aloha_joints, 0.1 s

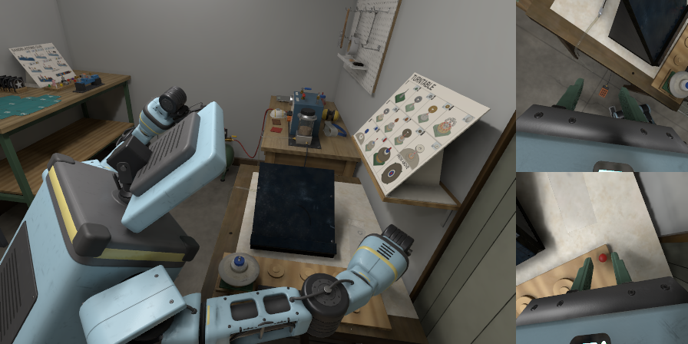R joints 125 33 -85 38 95 -75 -29, 752 -371 46, 28 18 -94, 54 -84 0, 34. L joints 122 52 -38 115 93 -115 35, 484 272 280, 38 -19 -91, -42 -91 1, 65. Torso joints 261. Base. Camera 26 -569 756, 58 64 -51, 77 -63 8
[2.129, 0.904, -0.669, 2.002, 1.627, -2.002, 0.609, 0.59, 2.177, 0.568, -1.485, 0.658, 1.664, -1.301, -0.502, 0.31, 0.261, 0.000, 0.000, 0.000]

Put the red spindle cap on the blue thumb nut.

[2.129, 0.904, -0.669, 2.003, 1.627, -2.002, 0.610, 0.59, 2.149, 0.560, -1.478, 0.643, 1.658, -1.277, -0.514, 0.31, 0.261, 0.000, 0.000, 0.000]
